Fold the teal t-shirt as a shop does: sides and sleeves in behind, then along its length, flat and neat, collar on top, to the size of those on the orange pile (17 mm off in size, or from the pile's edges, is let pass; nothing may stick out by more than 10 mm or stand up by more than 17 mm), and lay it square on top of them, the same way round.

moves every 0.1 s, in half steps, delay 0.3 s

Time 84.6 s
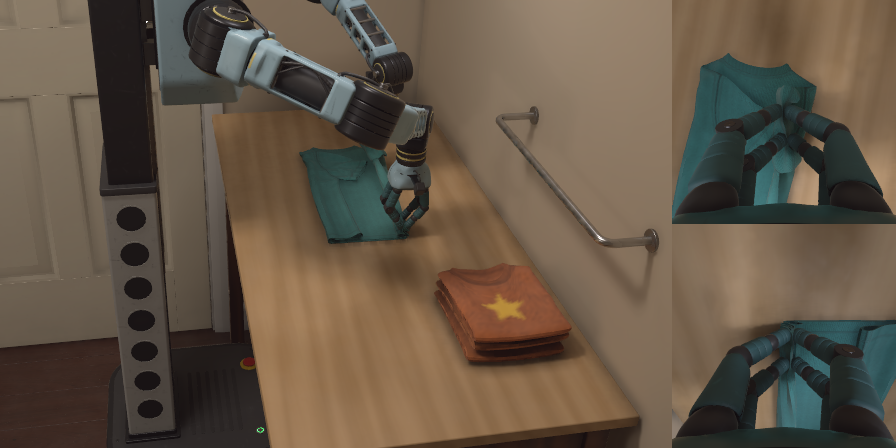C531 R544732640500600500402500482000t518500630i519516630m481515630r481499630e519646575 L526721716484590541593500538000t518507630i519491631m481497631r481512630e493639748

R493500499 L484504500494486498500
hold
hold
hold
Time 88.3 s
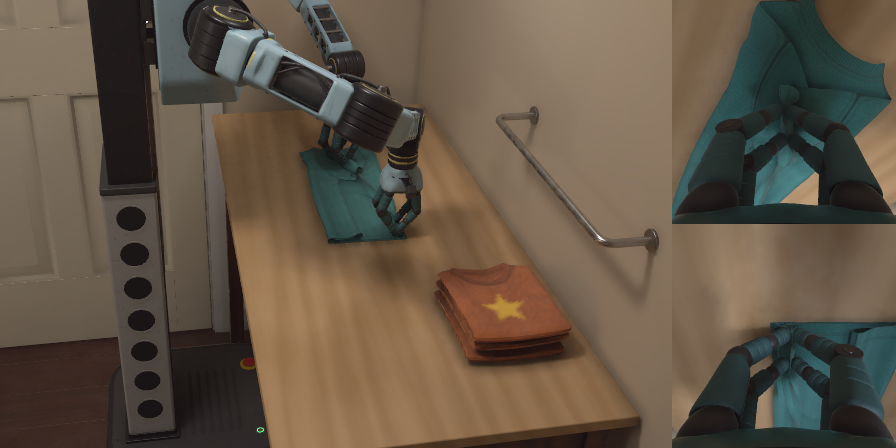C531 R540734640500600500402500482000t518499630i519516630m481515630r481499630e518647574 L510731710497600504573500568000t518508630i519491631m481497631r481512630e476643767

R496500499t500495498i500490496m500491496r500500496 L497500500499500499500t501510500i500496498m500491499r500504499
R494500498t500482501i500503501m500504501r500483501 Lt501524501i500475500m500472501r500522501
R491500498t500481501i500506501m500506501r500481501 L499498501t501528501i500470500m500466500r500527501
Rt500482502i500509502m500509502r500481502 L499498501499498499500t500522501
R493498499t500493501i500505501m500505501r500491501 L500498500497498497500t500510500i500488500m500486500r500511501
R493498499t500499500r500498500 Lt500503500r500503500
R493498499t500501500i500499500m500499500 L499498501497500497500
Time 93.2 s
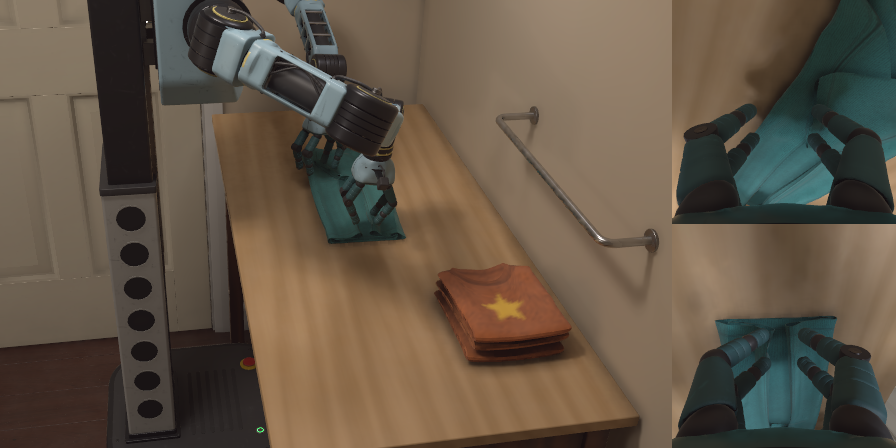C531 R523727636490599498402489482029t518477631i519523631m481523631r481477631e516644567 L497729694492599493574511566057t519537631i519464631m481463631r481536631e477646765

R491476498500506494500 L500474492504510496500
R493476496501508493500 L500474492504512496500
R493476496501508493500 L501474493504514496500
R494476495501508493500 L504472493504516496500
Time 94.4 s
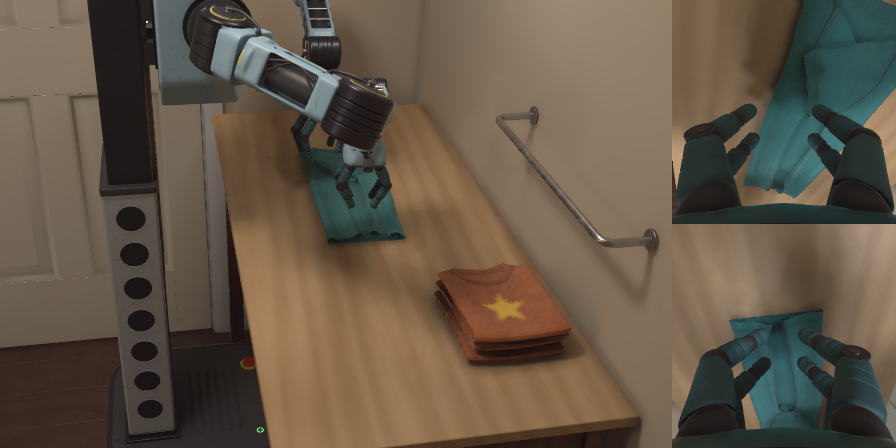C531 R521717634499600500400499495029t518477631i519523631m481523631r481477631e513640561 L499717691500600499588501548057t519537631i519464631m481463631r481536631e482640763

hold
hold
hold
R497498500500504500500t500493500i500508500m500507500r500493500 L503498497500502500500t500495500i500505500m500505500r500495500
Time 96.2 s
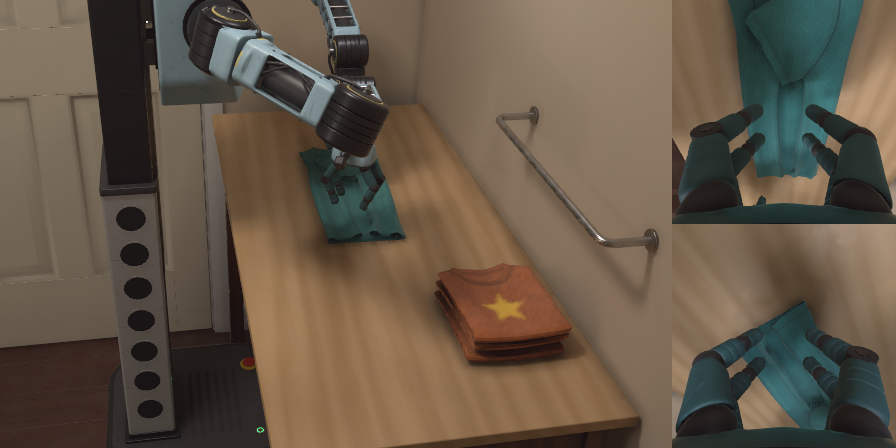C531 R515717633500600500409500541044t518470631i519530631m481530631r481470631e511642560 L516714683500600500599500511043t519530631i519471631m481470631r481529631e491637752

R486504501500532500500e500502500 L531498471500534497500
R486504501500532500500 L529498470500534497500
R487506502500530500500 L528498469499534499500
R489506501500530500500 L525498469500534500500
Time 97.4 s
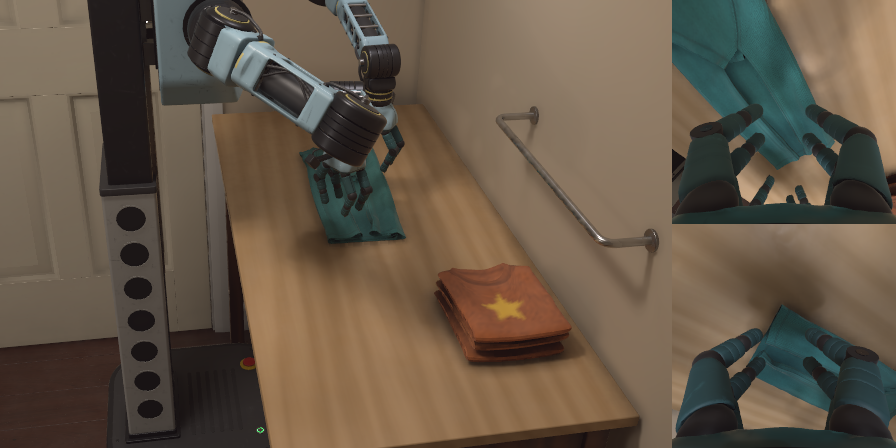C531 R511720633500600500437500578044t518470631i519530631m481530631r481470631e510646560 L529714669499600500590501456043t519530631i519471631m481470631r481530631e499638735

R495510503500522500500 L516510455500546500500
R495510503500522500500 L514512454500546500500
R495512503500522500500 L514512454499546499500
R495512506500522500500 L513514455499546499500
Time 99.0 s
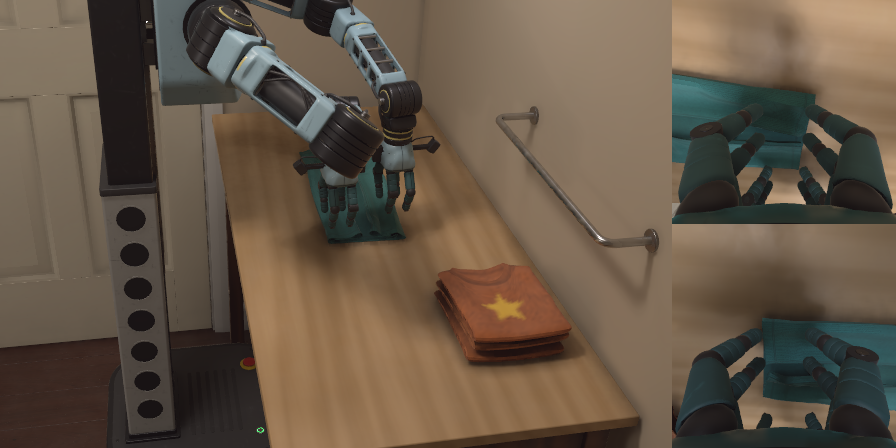C531 R509729636500600500477500597044t518470631i519530631m481530631r481470631e509653562 L537724644500600500524500403043t519530631i519470631m481470631r481530631e499645705

R497510503499506499500e484524500 L497524495
L497516497
hold
hold
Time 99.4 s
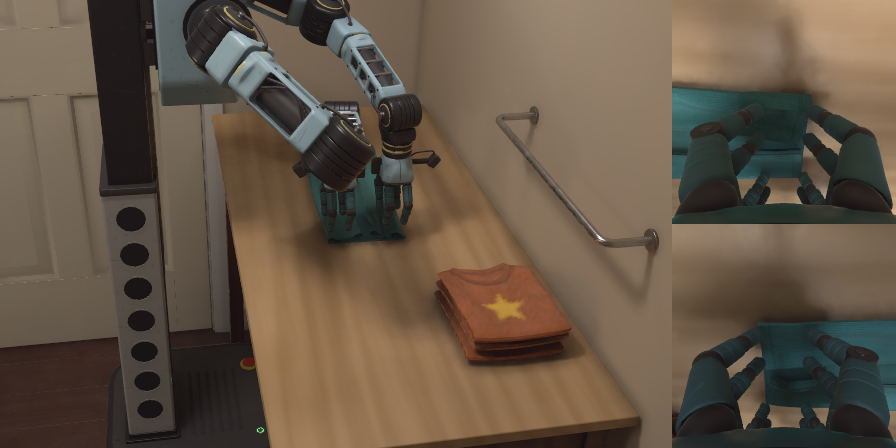C531 R509731636499600500482500598044t518470631i519530631m481530631r481470631e506659562 L537730641500600500517500402043t519530631i519470631m481470631r481530631e498648701

hold
hold
hold
hold
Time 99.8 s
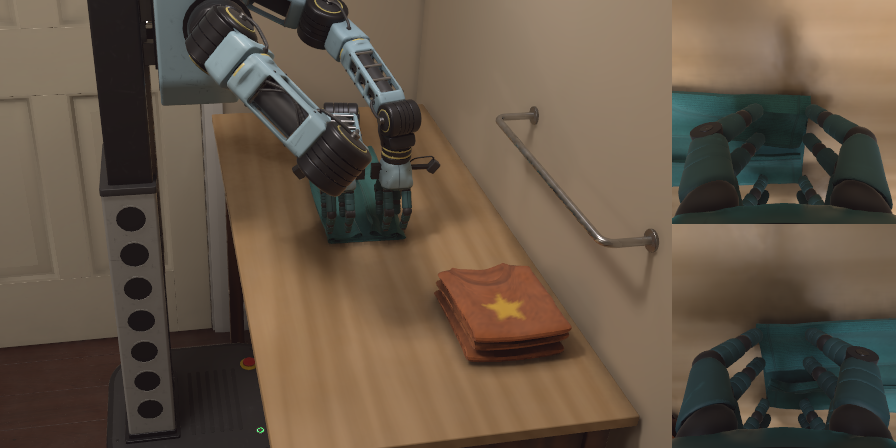C531 R509732636500600500484500599044t518470631i519530631m481530631r481470631e505660562 L537732641500600500517500401043t519530631i519470631m481470631r481530631e498649701

R497498503 L497498503
L496498504
hold
L497498503
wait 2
R499504501 L497502500
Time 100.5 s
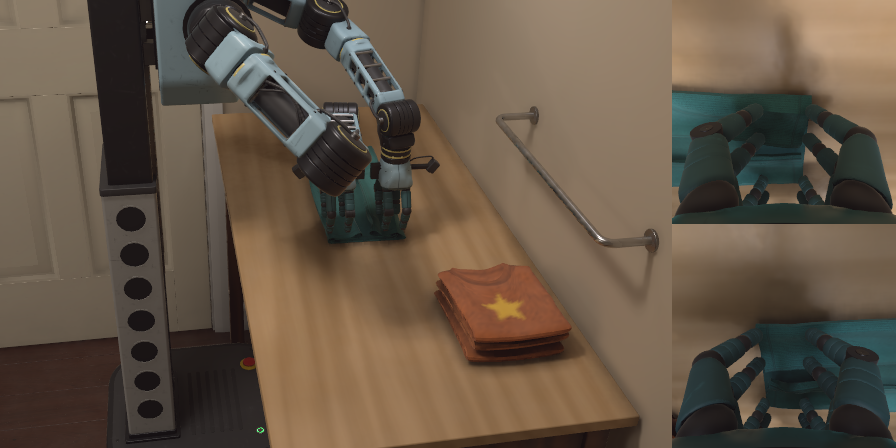C531 R508731637500600500484500599044t518470631i519530631m481530631r481470631e505660562 L537732641500600500517500401043t519530631i519470631m481470631r481530631e498649701

R499506501 L497504503
R499510501 L497508503
R499514501 L496512504
R500516503 L496514504
R500516503 L496514504
R499514501 L497514503
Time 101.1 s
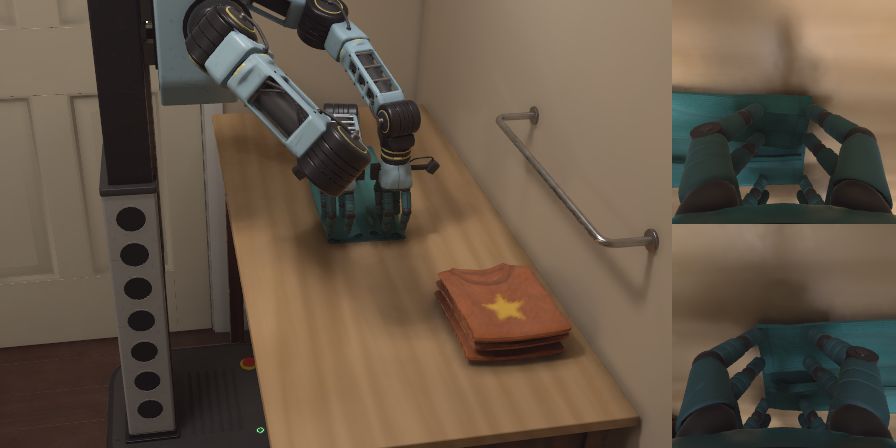C531 R509733637500600500484500599044t518470631i519530631m481530631r481470631e505660563 L537733641500600500517500401043t519530631i519470631m481470631r481530631e497650701

R499512501 L497510503
hold
hold
hold
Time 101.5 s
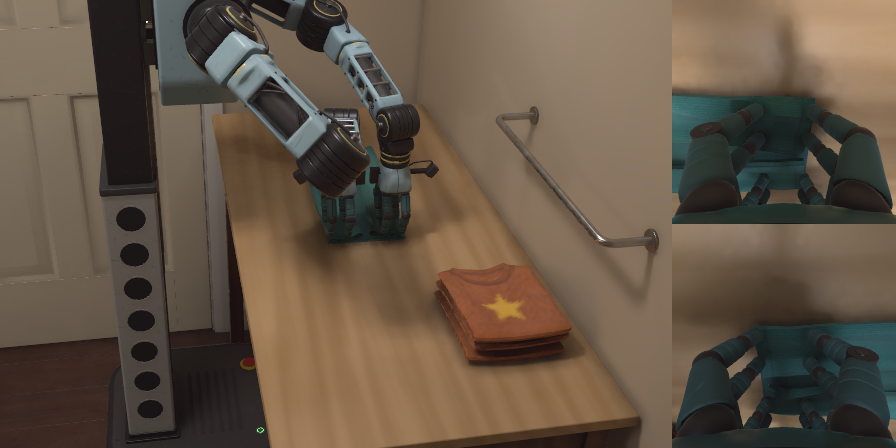C531 R509735637500600500484500599044t518470631i519530631m481530631r481470631e505661563 L537735642500600500517500401043t519530631i519470631m481470631r481530631e497651700

L497500500
hold
L497500500500502500500
hold
hold
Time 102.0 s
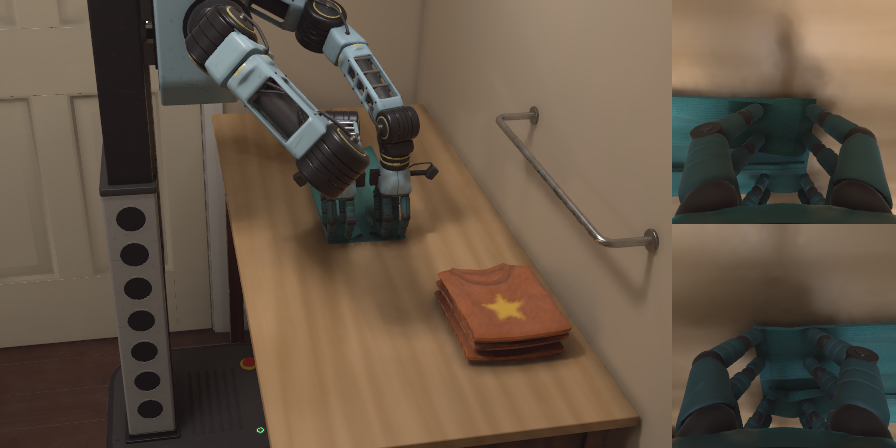C531 R509736637500600500484500599043t518470631i519530631m481530631r481470631e505661563 L537736642500600500517500401043t519530631i519470631m481470631r481530631e497651700

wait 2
R497502503 L497500503
L497502503
R496504502 L497504503
R497504500 L499506501
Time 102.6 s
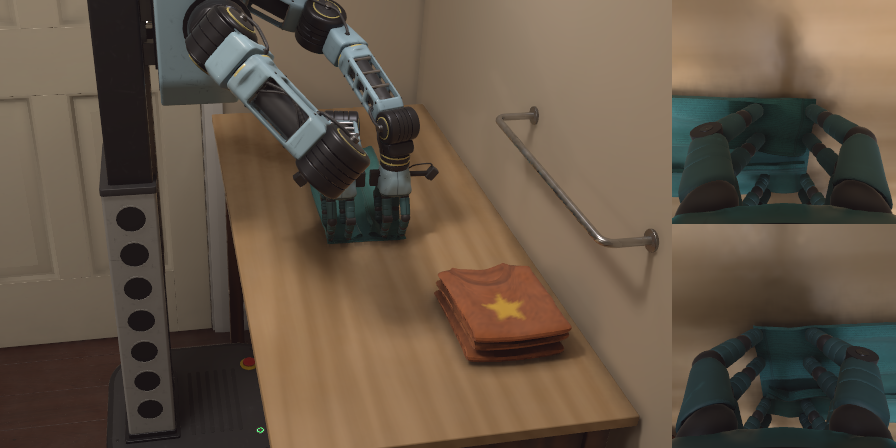C531 R509736637500600500484500599043t518470631i519530631m481530631r481470631e505661563 L537736642500600500516500401043t519530631i519470631m481470631r481530631e497651700

R497506500 L499506501
hold
Rt500499500 Li500499500
R499502501
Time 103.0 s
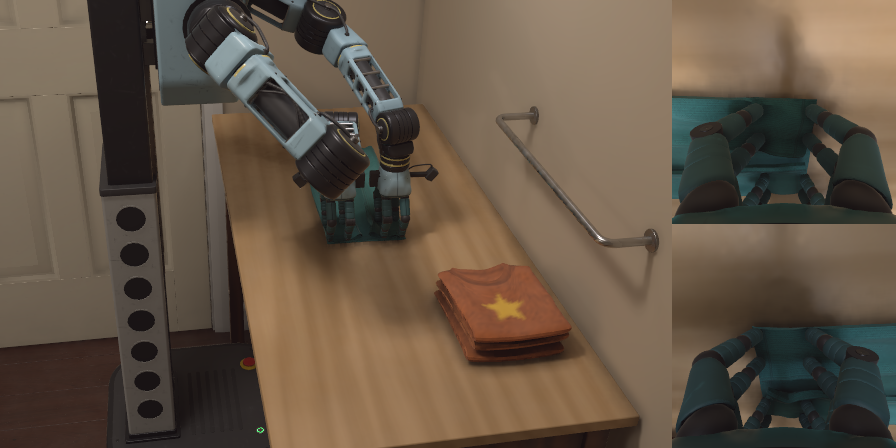C531 R509737637500600500484500599043t518470631i519530631m481530631r481470631e505662564 L537737642500600500516500401043t519530631i519471631m481470631r481530631e496652700

hold
hold
Lm500500501
R499504501i500500501 L497502500
Rt500499501 L497504500
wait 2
Rm500501500r500500501 L497502503
hold
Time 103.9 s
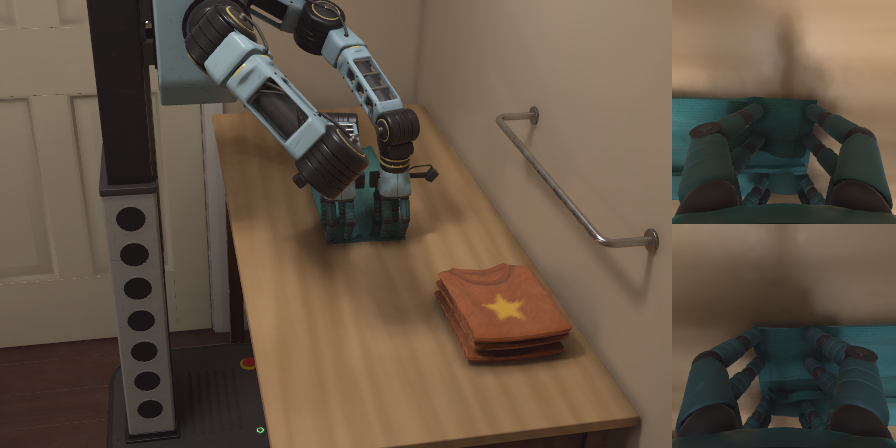C531 R509737637500600500484500599044t518470631i519530632m481530631r481470631e505662564 L537737642500600500516500401044t519530631i519470631m481470631r481530631e496652699

Ri500501500
Rt501499500 Lm500499500
Li500499501
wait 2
Rt499505500i500494500m500496501r500506500 Lt500496501i500505500m500505500r500495500
L499504501i500506500
Rt499506500m500495500 Lt500495500m500505500
Rt500506500i500494500m500494500r500506500 Lt500494500i500506500m500505500r500495500
Rt500506500i500494500m500494500r500506500 Lt500494500i500506500m500505500r500495500
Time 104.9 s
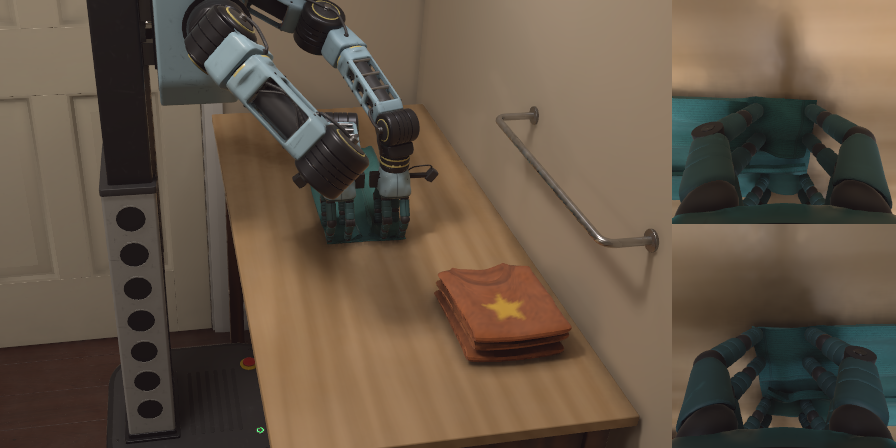C531 R509737637500600500484500599038t519473631i519527632m481528631r481472632e505662564 L537737642500600500516500401038t519527631i519473631m481472631r481528631e496652700

Rt500506500i500494500m500494500r500506500 Lt500495500i500506500m500506500r500495500
Rt500506500i500494500m500494500r500506500 Lt500494500i500506500r500495500
Rt500506500i500494500m500494500r500506500 Lt500494500i500506500m500505500r500495500
Rt500506500i500494500m500494500r500506500 Lt500495500i500506500m500505500r500495500
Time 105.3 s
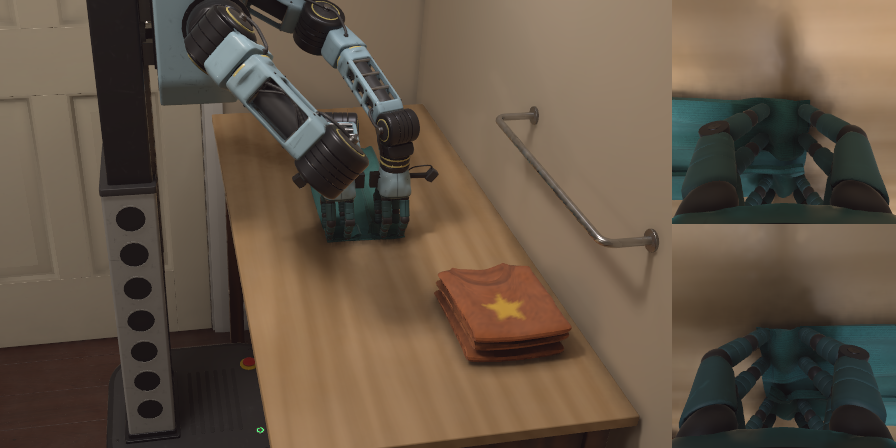C531 R509737637500600500484500599026t518480631i519521632m481523631r481478631e505662564 L537737642500600500516500401026t519521631i519479632m481476631r481524631e496652699

Rt500506500i500493500m500494500r500506500 Lt500494500i500506499m500505500r500495500
R499506499t500506500i500493500m500494500r500506500 Lt500494500i500507499m500505500r500495500
Rt500506500i500493500m500494500r500506500 Lt500494500m500505500
R499504499t500506500i500492499m500494500r500506500 Lt500494500i500506500m500505500r500495500
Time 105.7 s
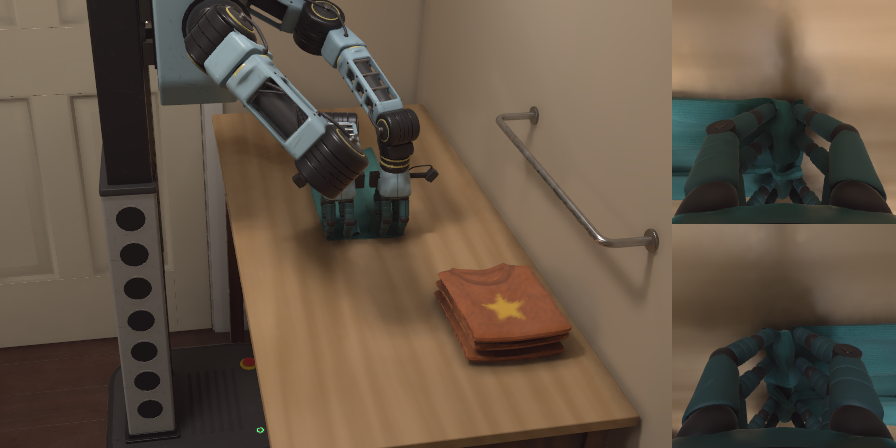C531 R509737637500600500484500599013t518486631i519516632m481518631r481483631e505662564 L537737642500600500516500401014t519515631i519485632m481481631r481519631e496652699

Rt500507500i500492499m500494500r500506500 Lt500494499i500505500m500505500
R500504500500500500500t500506499i500497499m500493500r500506500 Lt500493499i500506500m500505500r500495500
Rt500502498i500497498m500493499r500507499 Lt500493499i500506499m500506500r500495500
Rm500497499r500508499 L499502501i500507499m500501500r500495500
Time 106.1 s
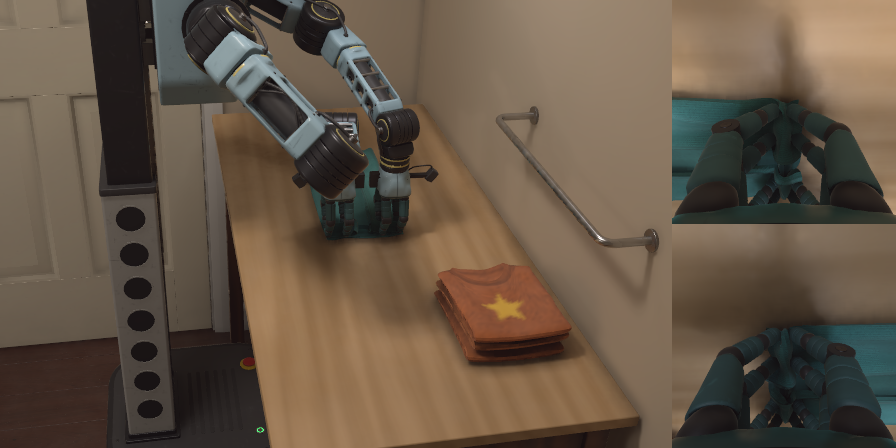C531 R509737637500600500484500599007t518490633i519513633m481514632r481488632e504662563 L537737642500600500516500401004t519509632i519489632m481484631r481516631e496652699

Rt500513494i500481492m500483492r500516492 Lt500498499i500503499r500494500
Rt500522489i500468483m500470483r500528483 L499504501r500494500
R499504501t500528484i500461473m500461473r500536473 Lr500494499
Rr500535475 Lr500493499
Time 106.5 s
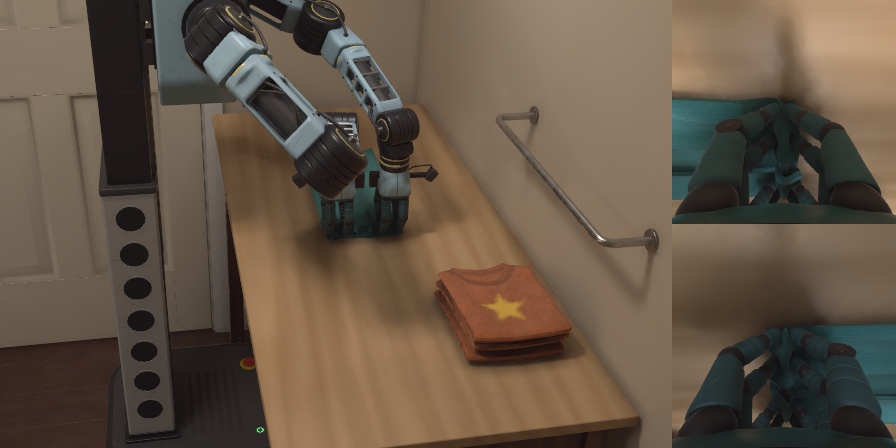C531 R509737637500600500484500599002t518493631i519511632m481512632r481491632e504662563 L537737642500600500516500401002t519507632i519489633m481485632r481512632e496652699

Ri500462474m500463474 Lr500493499
hold
R499504501m500464475 Lt500494497i500510496m500508497r500492496
Lt500485492i500524487m500523489r500479488
Rt500525484 Lt500477486i500535477m500534480r500468478
Lt500474484i500538473m500536477r500466475
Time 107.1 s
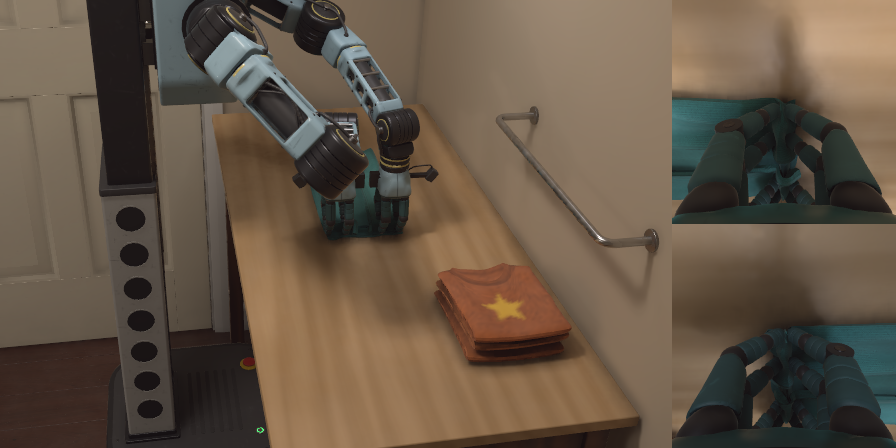C531 R509737637500600500484500599000t518494631i519510632m481510631r481492631e504662563 L537737642500600500516500401000t519507631i519490632m481487631r481506631e496652699

hold
L499504501
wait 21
R499500501 L497500503
R497494503 L498494506
R498486506 L498486506
R498478509 L498478509
R495468512500498500500 L495468512501498499500
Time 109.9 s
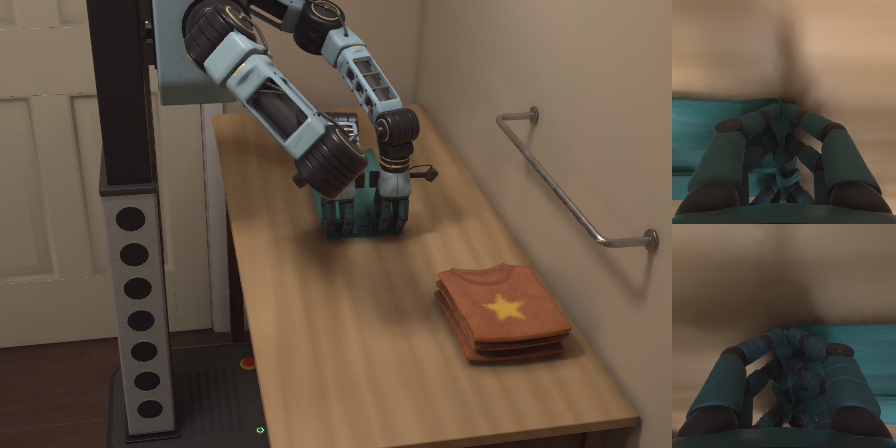C531 R509736637500600500484500599000t518494631i519510631m481510631r481492631e505662564 L537736642500600500516500401000t519506631i519491632m481488631r481506631e496652700

R495462514 L494460516
R494456519e503504508 L493454520
R494452524e499514513 L494450524
R493450529e494524519 L492448530
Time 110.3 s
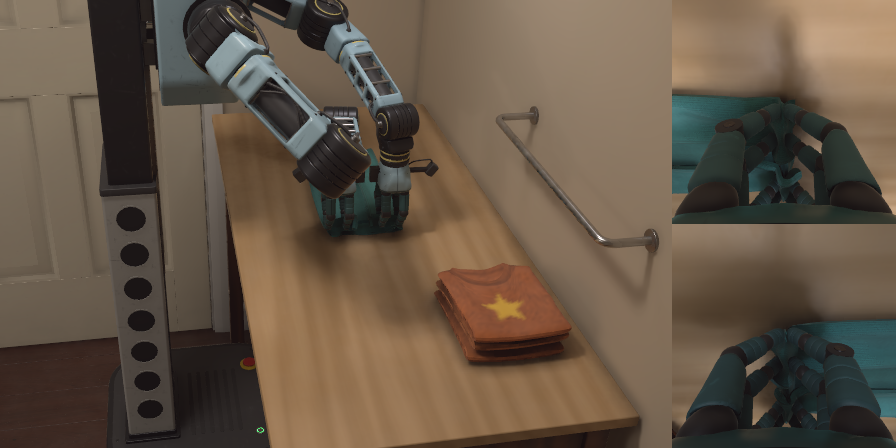C531 R508732639500600500483500599000t518494631i519510631m481510631r481492631e505661564 L536732643501600501516500401000t518506631i519491632m481488631r481506631e498649703

R491448535e493532526 L492448536
R492450539e495536533 L492450539499500501500
R491454543e494538540 L491454543
R490458545e494540546 L491458546
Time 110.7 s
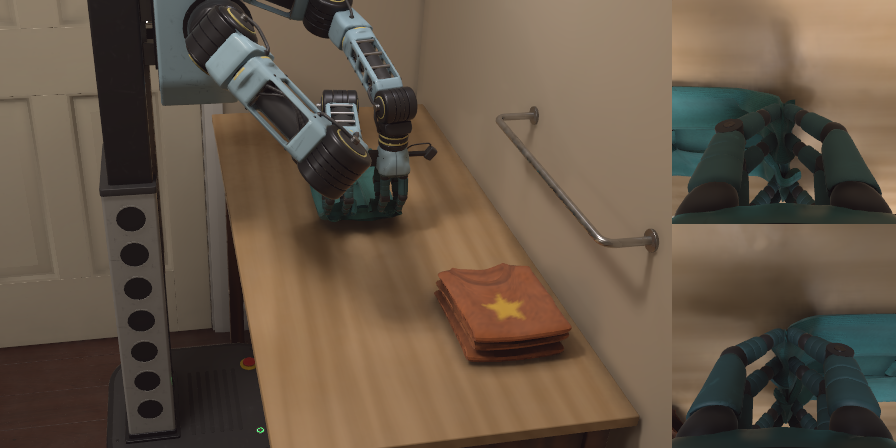C531 R508725642500600500483500599000t518494631i519510631m481510631r481492631e505664566 L536725647501600501516500401000t518506631i519491632m481488631r481506631e500644711

R490462547e493540553 L490460547
R489464552e494540558 L489464552
R489468554e491540564 L489466554
R489470557e493536568 L489470557
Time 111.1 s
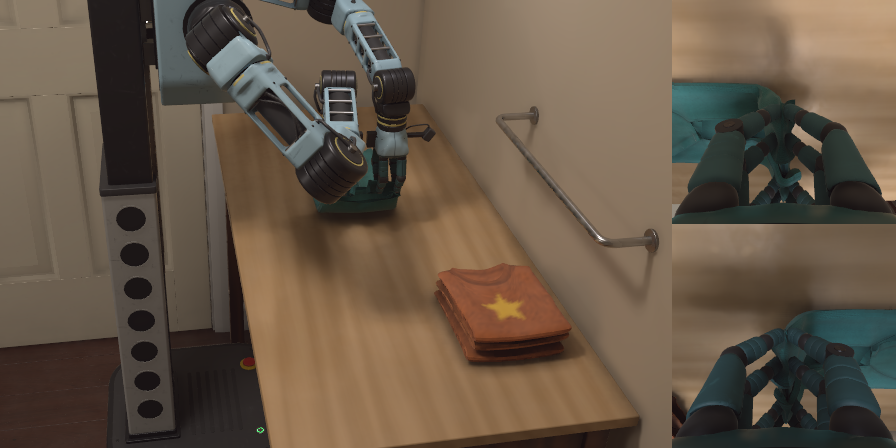C531 R507718649500600500483500598000t518494631i519510631m481510631r481492631e504670573 L535718654501600500517500401000t518506631i519491632m481488631r481506631e501640719

R488476559e491534570 L488476559
R489480560e493528568 L488482559
R488486559e493524568 L488486559
R489490560e493518566 L488490562
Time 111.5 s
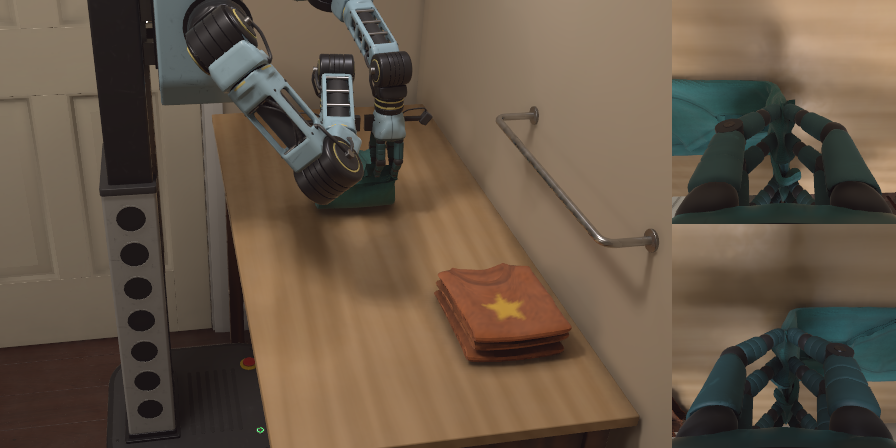C531 R505713659500600500483500599000t518494631i519510631m481510631r481492631e503676583 L533713663501600500517500401000t518506631i519491632m481488631r481506631e501636729

R488492562503500500500e492514563 L488492562503500500500
R488494562e491512561 L488494562
R487496560e491508559 L488496562504500501500
R488498559503500500500e493506556 L488498559
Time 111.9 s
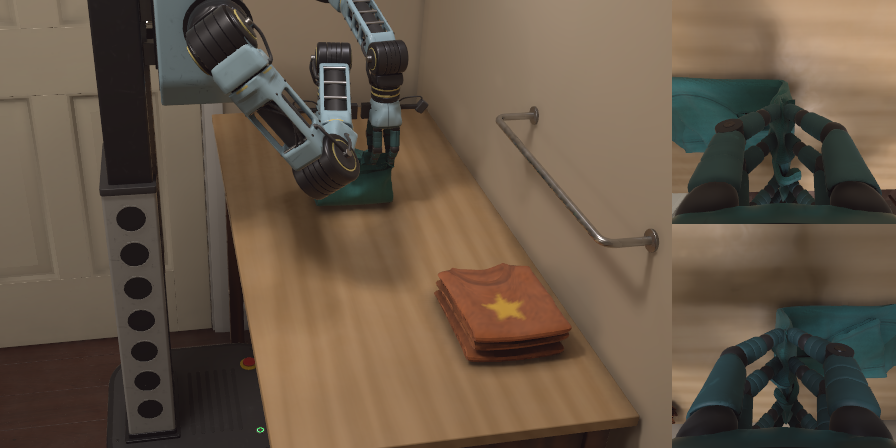C531 R504711667500600500483500599000t518494631i519510631m481510631r481492631e502679594 L532711672501600500517500401000t518506631i519491632m481488631r481506631e499634738

R488500559506500500500e493502553 L488500559504500501500
R489502557 L489504557504500501500
R489506557506500500500 L491508556506500502500
R490510550506500500500 L489512552506500502500
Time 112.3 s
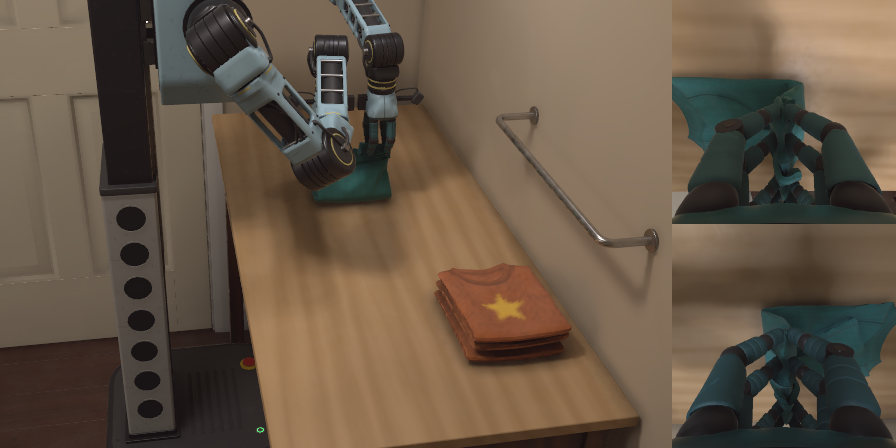C531 R502711678499600502483498599000t518494631i519510631m481510631r481492631e500680603 L530711682501600502516502401000t518506631i519491632m481488631r481506631e496633745

R490512545507500501500 L491512546r500467475
R492514539 L492512539506500500500
R493512532506500500500 L493512532506500500500
R494510524506500500500 L493512526
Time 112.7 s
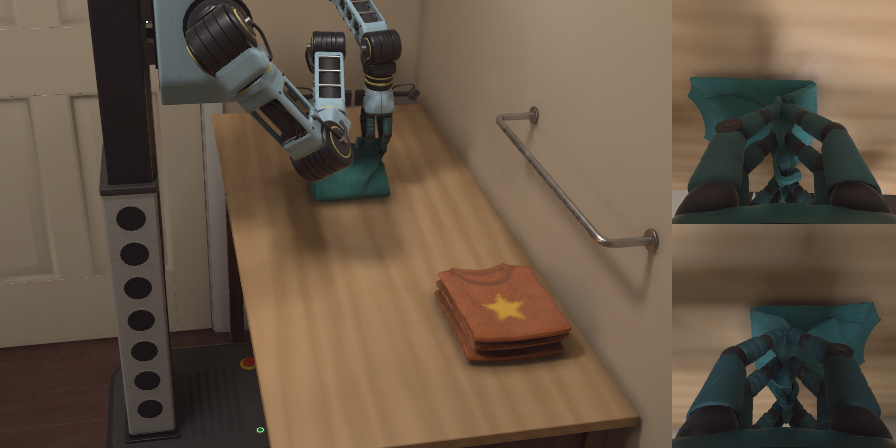C531 R501713686499600504483496598000t518494631i519510631m481510631r481492631e499680610 L529713691500600504517504401000t518506631i519491632m481488631r481506631e493633750

R495508517 L494508519504500501500
R495504512
L498502506
L499500501
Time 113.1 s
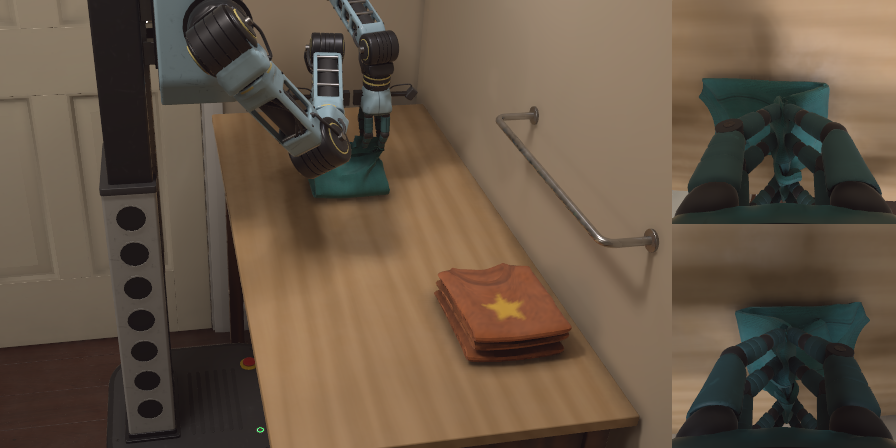C531 R500714690499600506483494598000t518494631i519510632m481510631r481492631e499680613 L528715695499600506516506402000t518506631i519491632m481488631r481506631e491633753

R499500499
hold
hold
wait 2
R498500496 L498500496
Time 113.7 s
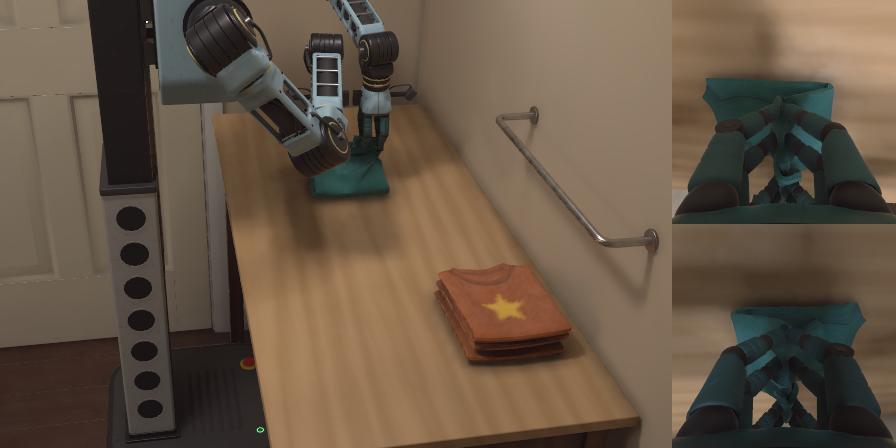C531 R500715691499600507483493598000t518494631i519510632m481510631r481492631e498680613 L528715695499600507516507402000t518506631i519491632m481488631r481506631e491633753

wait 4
R497502503503500500500 L497502503
R496506510 L496504510503500500500
R496512520504502501500 L496512520504500501500
R495518530507502501500 L495518530506500502500
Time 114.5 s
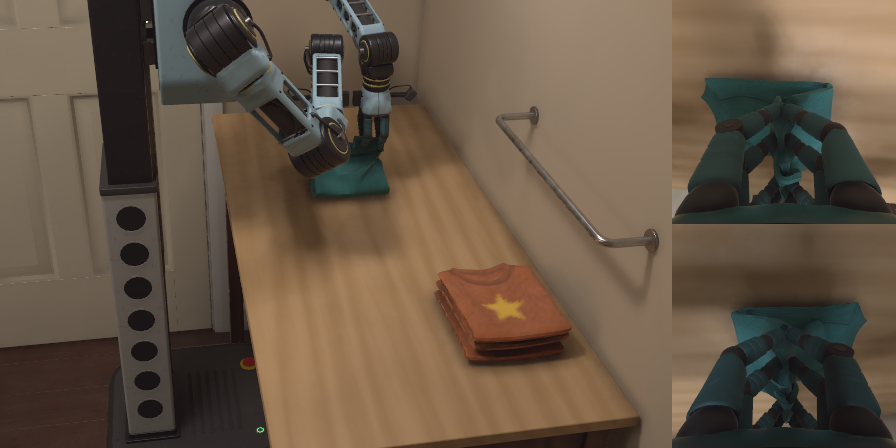C531 R500715690499600507483493598000t518494631i519510632m481510631r481492631e498680613 L528715695499600507516507402000t518506631i519491632m481488631r481506631e491633753

R494522534 L494522534506500502500
R492526536507500501500 L494526537507500501500
R492528536507500501500 L494526534
R492528533507500501500 L492530533506500500500
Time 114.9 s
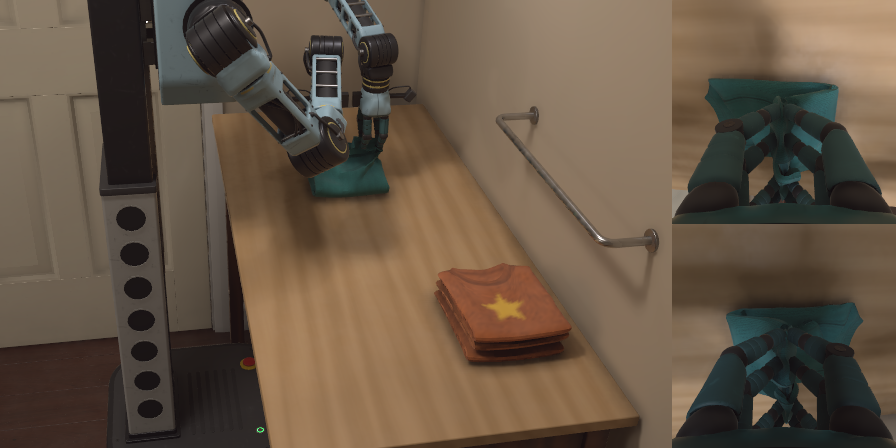C531 R499718694498600509484490598000t518494631i519510632m481510631r481492631e497680615 L527718699498600509516510402000t518506631i519491632m481488631r481506631e490634754

R492530533507500501500 L493532532506500500500
R493532532506500500500 L492534530506500500500
R495536530506500500500 L493534529506500500500
R495536527506500500500 L495534527
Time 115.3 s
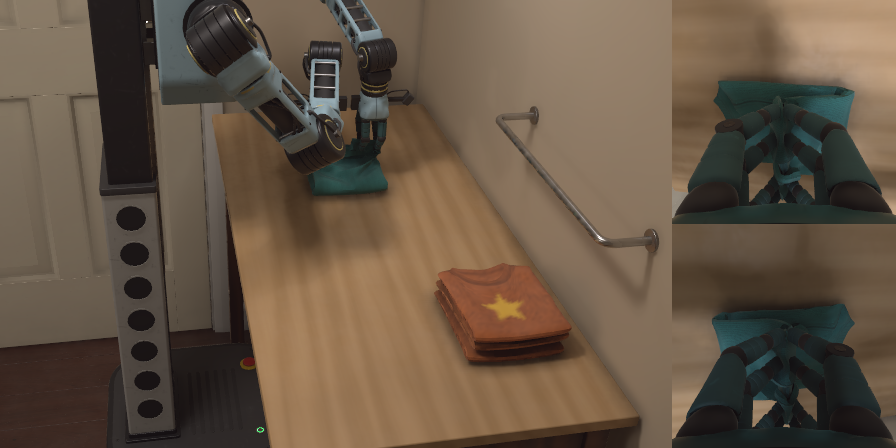C531 R499721700497599512484488598000t518494631i519510632m481510631r481492631e496681618 L526722704498599512516512402000t518506631i519490632m481488631r481506630e489635756

R496532520 L494530522504500501500
R495524514 L497524516
R496514507503500500500 L498516509
L497508503
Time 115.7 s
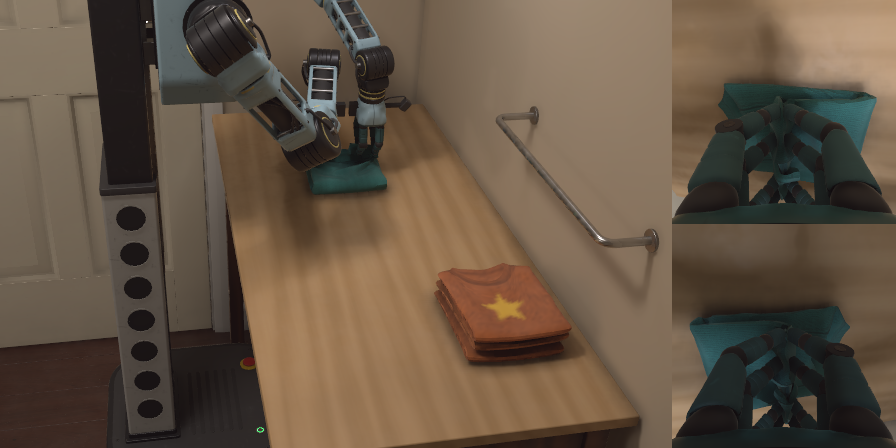C531 R498728705497599514484485598000t518494631i519510632m481510631r481492631e494681621 L526728710498599515516515402000t518506631i519490632m481488631r481506630e488637757

hold
hold
R499500499
hold
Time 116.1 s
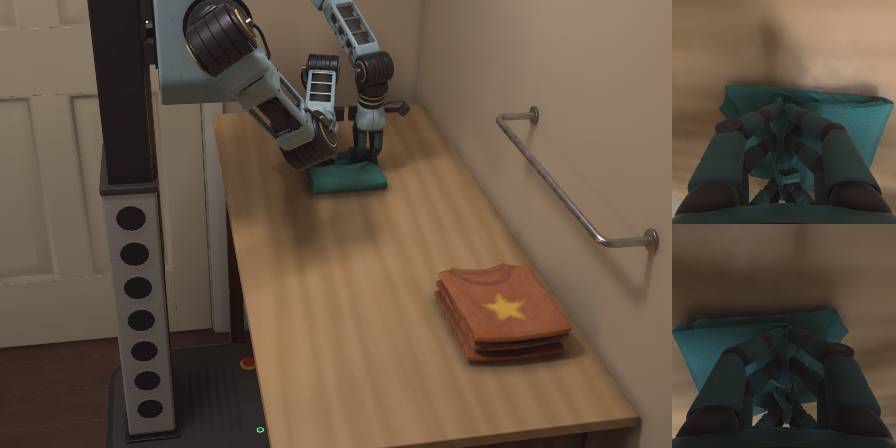C531 R498730706497599515484484597000t518494631i519510632m481510631r481492631e493681622 L525730711498599515516515402000t518506631i519490632m481488631r481506630e488638757

hold
Rt500524485i500463474m500465475r500533476 Lt500475484i500537474m500534478r500468476
Rt500513492i500475485m500476486r500521486 L499498499t500486491i500525485m500523487r500480486
Rt500490499i500501497m500502497r500496498 Lt500509499i500498497m500499498r500506498
Rt500477501i500521500m500522500r500476501 Lt500522500i500478499m500481500r500526500
Rt500473501i500526500m500526500r500473500 Lt500526501i500473500m500476501r500529501
Rt500477500i500525500m500524500r500474500 Lt500523500i500475501m500477501r500526501
Rt500489500i500512500m500511500r500488500 Lt500511499i500488500m500489500r500512500
